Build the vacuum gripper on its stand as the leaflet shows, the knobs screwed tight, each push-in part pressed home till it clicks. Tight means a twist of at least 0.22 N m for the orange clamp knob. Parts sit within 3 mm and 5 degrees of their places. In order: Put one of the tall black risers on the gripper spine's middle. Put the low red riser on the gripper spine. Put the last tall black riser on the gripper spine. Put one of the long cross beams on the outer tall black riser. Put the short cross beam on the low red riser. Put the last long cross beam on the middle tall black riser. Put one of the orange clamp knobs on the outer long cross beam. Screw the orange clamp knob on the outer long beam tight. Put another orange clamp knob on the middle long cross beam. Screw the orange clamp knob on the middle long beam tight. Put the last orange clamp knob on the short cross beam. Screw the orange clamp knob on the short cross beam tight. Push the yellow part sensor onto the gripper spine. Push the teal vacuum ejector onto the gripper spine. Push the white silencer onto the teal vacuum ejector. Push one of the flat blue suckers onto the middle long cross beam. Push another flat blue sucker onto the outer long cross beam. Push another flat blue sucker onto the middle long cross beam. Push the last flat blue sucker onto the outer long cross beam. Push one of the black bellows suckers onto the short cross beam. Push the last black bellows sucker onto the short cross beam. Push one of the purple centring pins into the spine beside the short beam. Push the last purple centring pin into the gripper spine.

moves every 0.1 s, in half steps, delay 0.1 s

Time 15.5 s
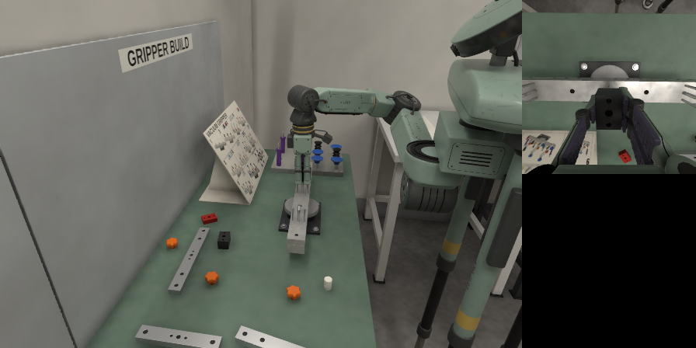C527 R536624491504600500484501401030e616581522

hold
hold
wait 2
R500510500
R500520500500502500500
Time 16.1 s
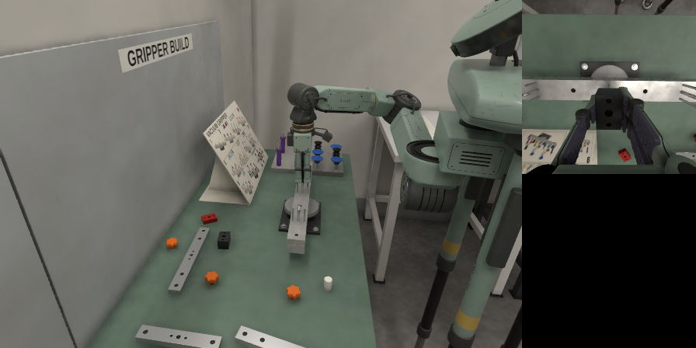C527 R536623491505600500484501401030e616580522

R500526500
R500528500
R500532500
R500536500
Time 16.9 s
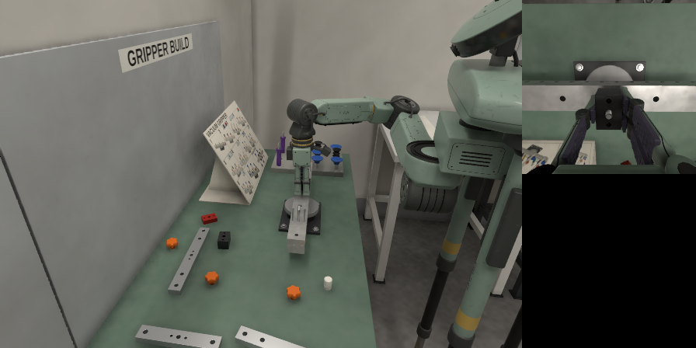C527 R536635491505600500483501402030e617585523

R500500500
hold
hold
R500500500500500500510
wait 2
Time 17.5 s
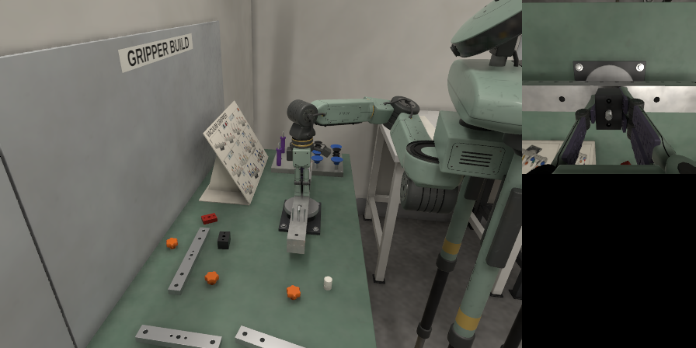C527 R536635491505600500483501402035e617586523

hold
hold
R500500500500500500492
hold
hold
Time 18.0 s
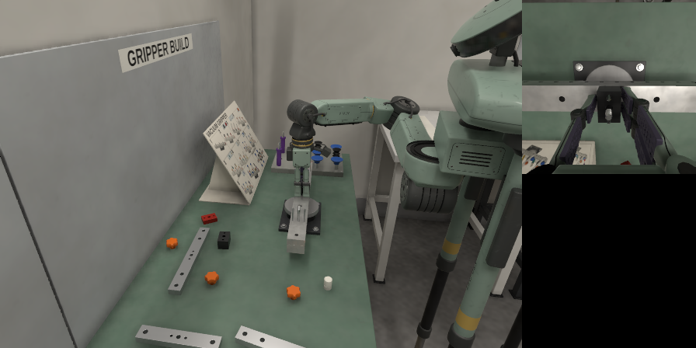C527 R536635491505600500483501402039e617586523

hold
hold
R500500500500500500513
hold
hold
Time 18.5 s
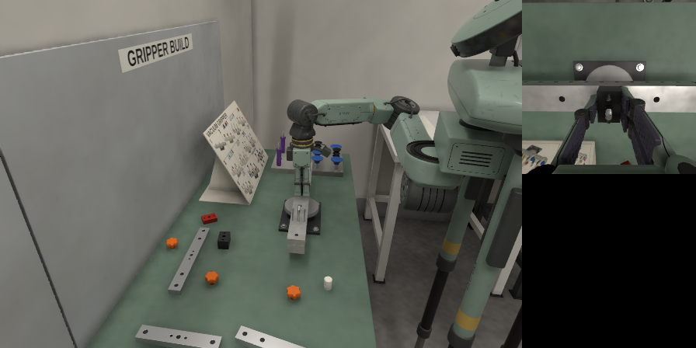C527 R536635491505600500483501402034e617586523

hold
hold
hold
R500490500
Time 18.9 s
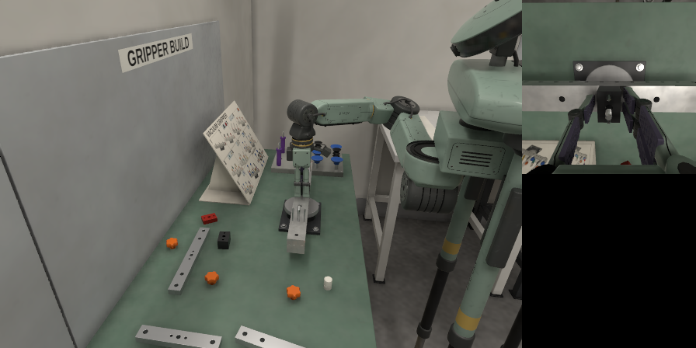C527 R536635491505600500483501402046e617586523

R500476500
R498454501500502500500
R496432499500506500500
R476432498500524500506
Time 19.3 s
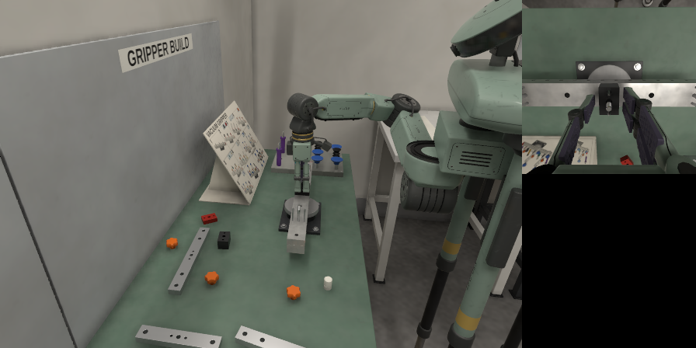C527 R535629491504600500482501402046e616583523

R448452497500550500500
R420482495500576500500
R401506495500594500500
R392522494501602502500e407486491
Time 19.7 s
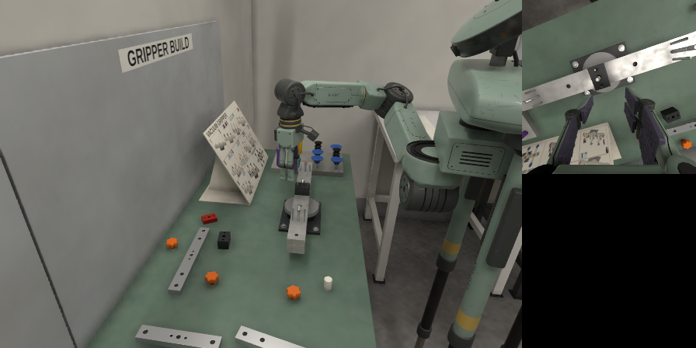C527 R523620490504600498444501417052e608574520

R394530494503602501500e408502493
R392536494503606503500e404522494
R392536494503606503500e410518486
R389538493503606503500
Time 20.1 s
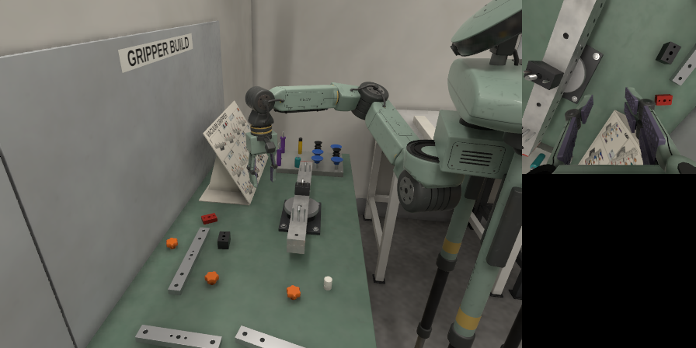C527 R502626489503600497403502475052e588573518

R388538496503606503500e409510471
R390540495503606503500e405530473
R392546496503604503500e407534467
R398552494504598501500
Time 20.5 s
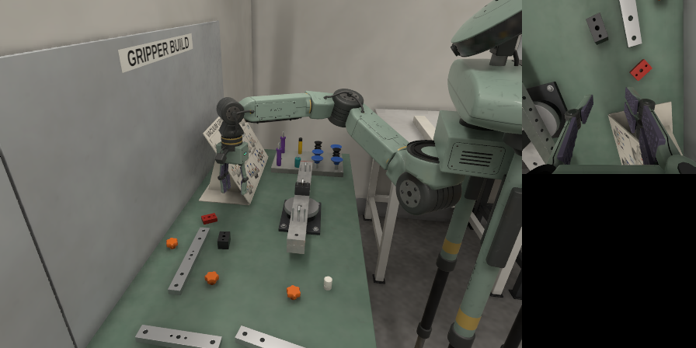C527 R476635488500600498417502556052e564578511

R404556494504592501500
R426560495503572501500
R451562499503550503500
R472552499501528504500
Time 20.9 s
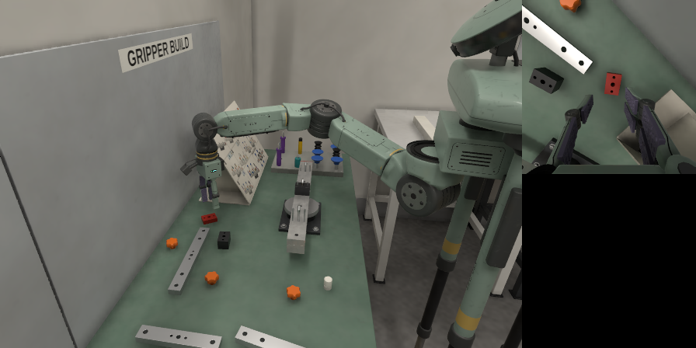C527 R461647487501600500456501590052e549584503

R489538500501510502500
R498522501
R500510500
hold
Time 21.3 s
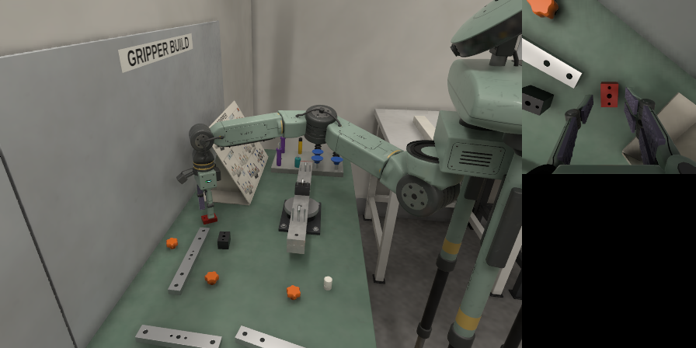C527 R459652487500600500460500592052e548587503

R500502500
hold
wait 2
R501514502500502500500
R501528502
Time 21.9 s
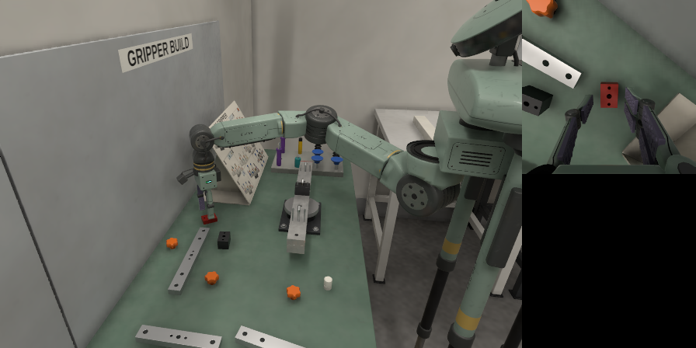C527 R459652487500600500460500592052e548587503

R501532502500502500500
R500524500
hold
R500506500
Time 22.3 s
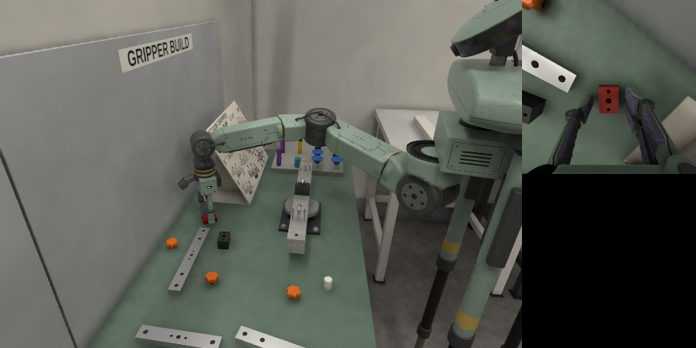C527 R459658488500600500461500592052e548589504

hold
R500500500500500500468
hold
hold
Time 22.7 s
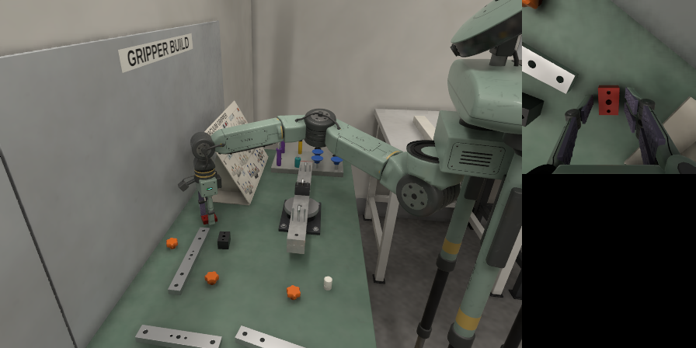C527 R459658488500600500461500592051e548590504

hold
hold
hold
hold
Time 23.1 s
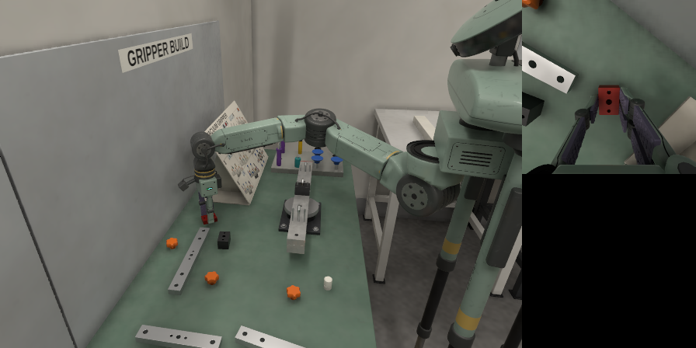C527 R459658488500600500461500592031e548589504

hold
hold
hold
R500484500
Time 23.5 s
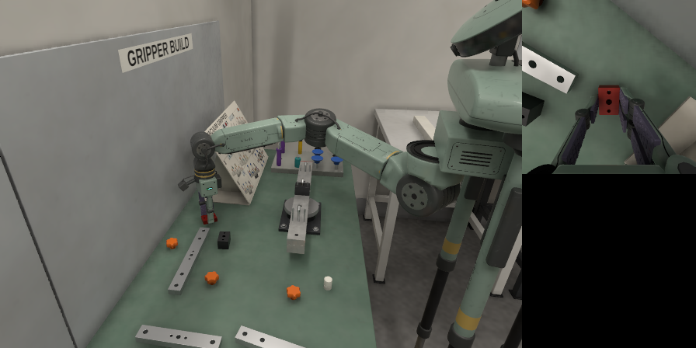C527 R459658488500600500461500592031e548589504

R503464501
R516432509500502500500
R534412518500506500500
R558404530500512500500
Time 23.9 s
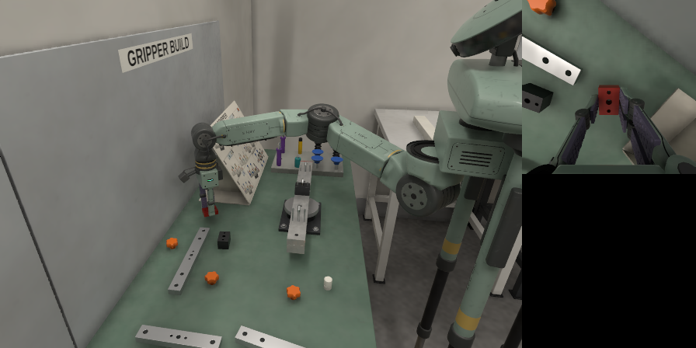C527 R463646489499600500463500593031e552583505

R578412540499516498500
R594426549499518498500e591458540
R602438553499520498500e599482545
R610448556499522498500e607486542
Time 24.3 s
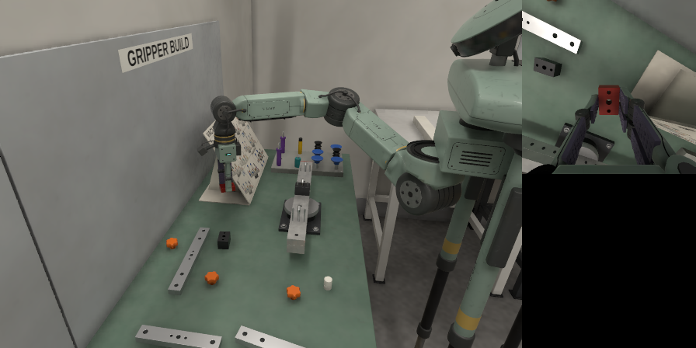C527 R478632497499600501473499596031e565575510

R610456558499522498500
R612462557499522498500
R614466557499522496500e607506525
R615466560499522498500e607514521
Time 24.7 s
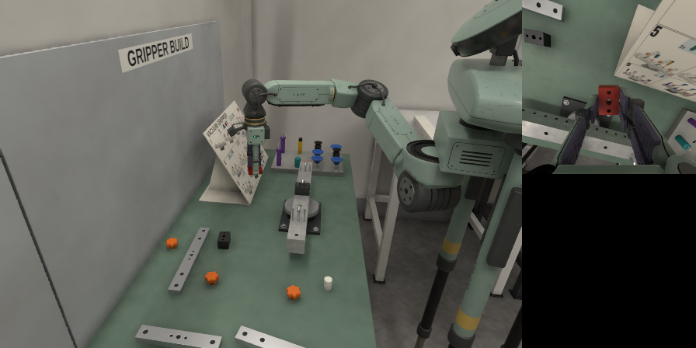C527 R501623509499600501488499599031e588571517

R611468560497522499500e606506511
R615470559499524498500
R615476559499524498500
R608486557499522498500
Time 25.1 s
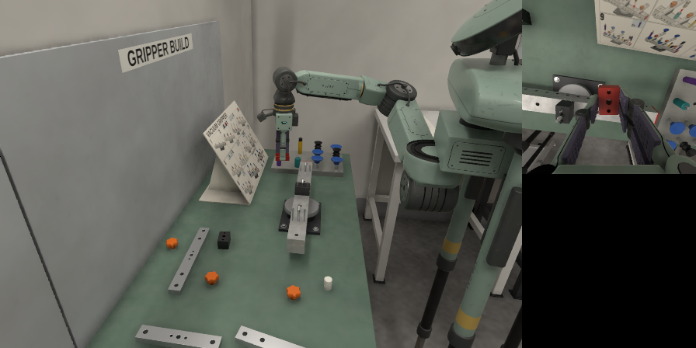C527 R527616522499600501506499600031e616572519

R595500551499518498500
R570518536499514498500
R544534522499508498500
R521536512499504498500
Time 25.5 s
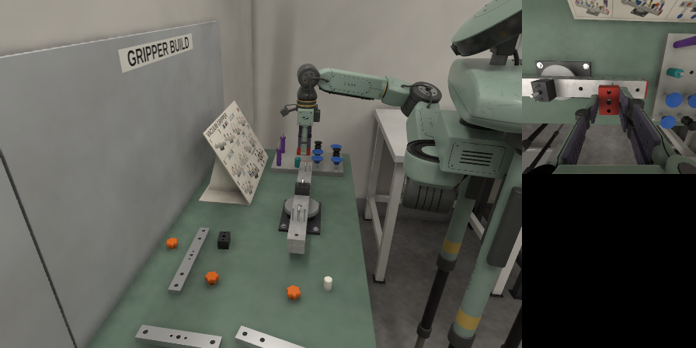C527 R542618530500600500516500599031e630574517

R508528504
R501514502
R500504500
hold
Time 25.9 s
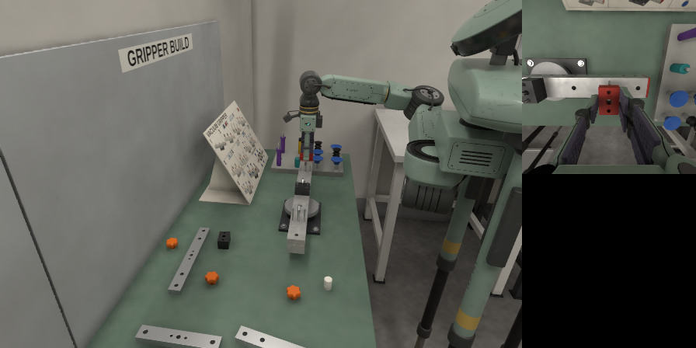C527 R543622530500600500517500599031e631576517

hold
R498508501
R499516503
R499522503
R500522500
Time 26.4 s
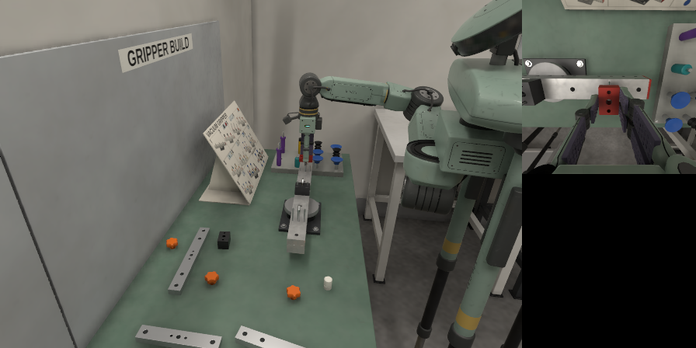C527 R543625531500600500517500599031e631577518

R500524500
R500526500
R500528500
R500530500
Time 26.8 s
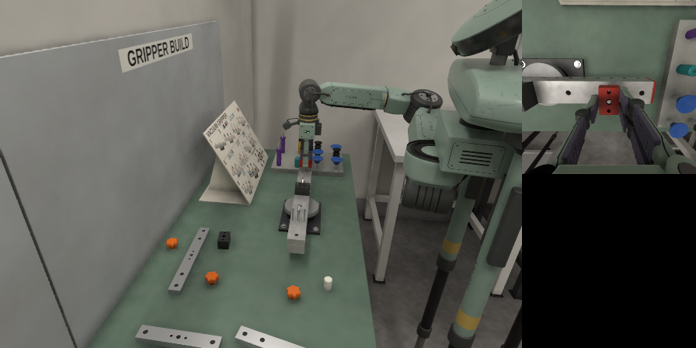C527 R543630531500600500517500599031e632580519

R500528500
R500520500
R500510500
hold
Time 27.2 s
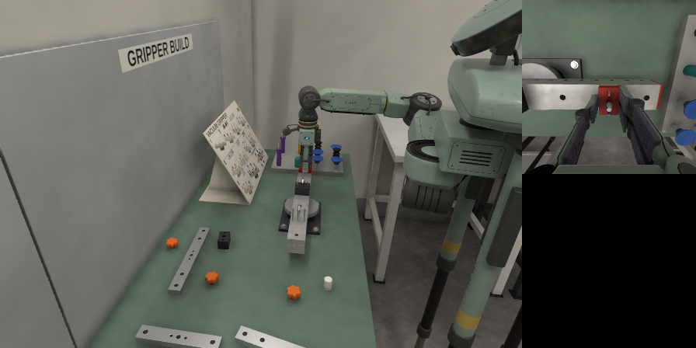C527 R543634531500600500517500599031e632582519

hold
R500502500500500500515
hold
hold
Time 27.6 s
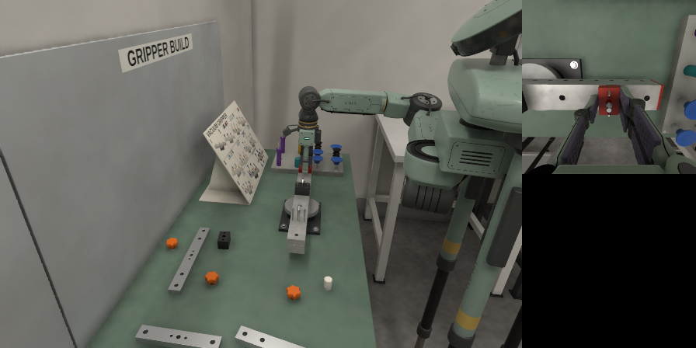C527 R543635531500600500517500599039e632582519

hold
hold
hold
R500490500
R500476500
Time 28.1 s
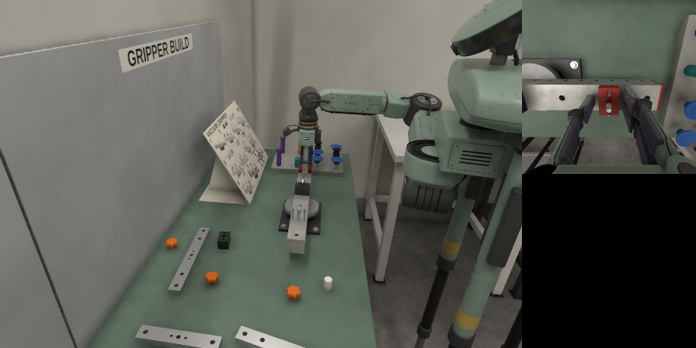C527 R543635531500600500517500599046e632582519

R497456497500502500500
R492436490500506500500
R475436471500516500506
R451452446500530500500
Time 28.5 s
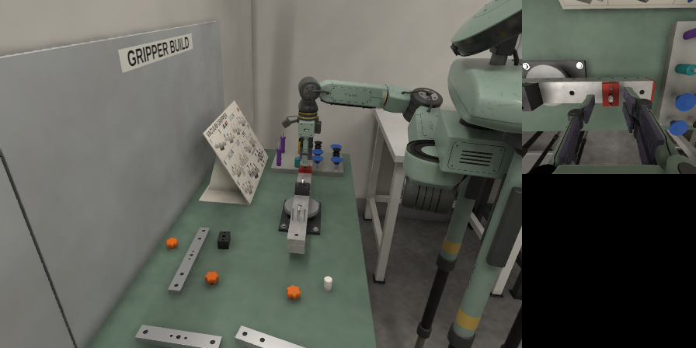C527 R541623528500600500522500598047e629576518

R430480423500542500500
R419500412500548500500e425490510
R415512405500552500500e411502513
R415518405498552501500e404518516
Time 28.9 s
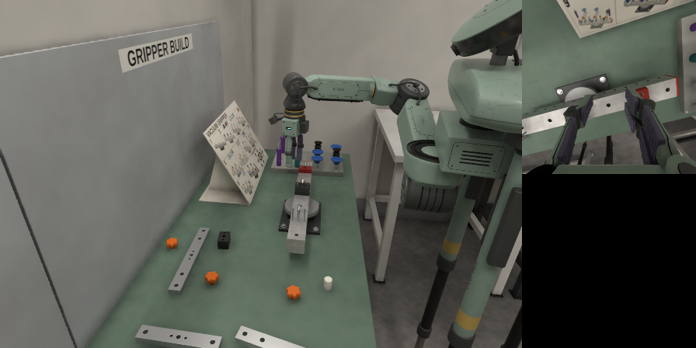C527 R525621511500600501552499585052e614572519

R415518405498554501500e400510506
R413518406499554503500e396510499
R416518409501552502500e395510491
R413518406500552500500e391504482
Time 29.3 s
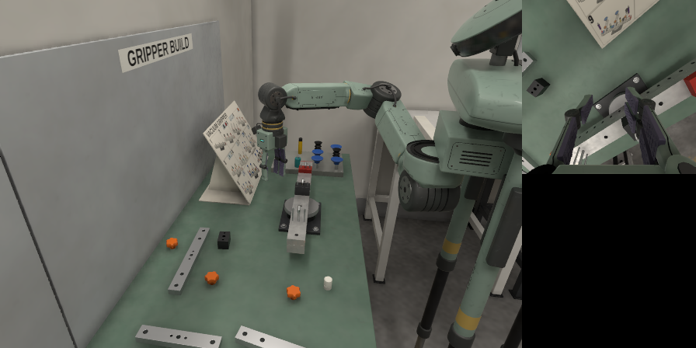C527 R509625494500600500577500564052e598573520

R413520406498554501500e391502474
R415522405499554503500e390516472
R417530406501552502500e394520466
R419536410501550502500
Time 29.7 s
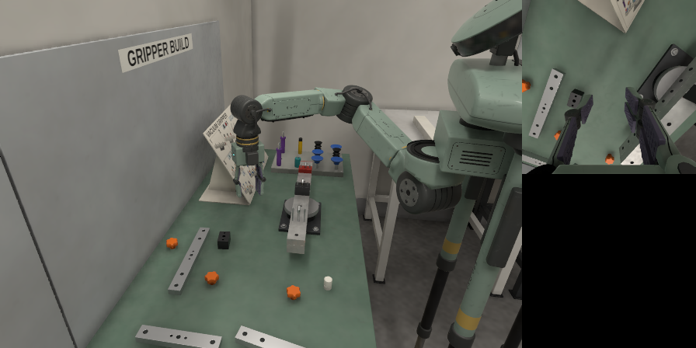C527 R489630472501600500596499527052e570576513

R424544419501546502500
R437552431499540503500
R455560451499530503500
R473558473501516502500
